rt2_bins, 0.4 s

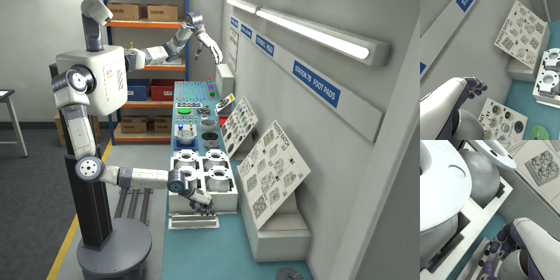R 615 -210 53, 5 3 -100, 87 49 5, 5, tips 17 33 106, 18 62 107, 6 43 74, -10 40 66, -21 39 59. L 471 343 572, 0 0 -100, -93 38 0, 96, tips 15 21 118, 21 -114 119, 4 -115 121, -13 -115 117, -28 -113 96. Base. Camera 858 -1173 929, -20 86 -47, 97 24 4

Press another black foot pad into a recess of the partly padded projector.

0 127 129 118 128 128 128 243 128 128 128 128 128 128 128 128 128 128 128 128 128 128 128 128 128 128 128 128 128 0 128 128 128 128 128 128 128 128 128 128 128 128 128 128 128 128 128 128
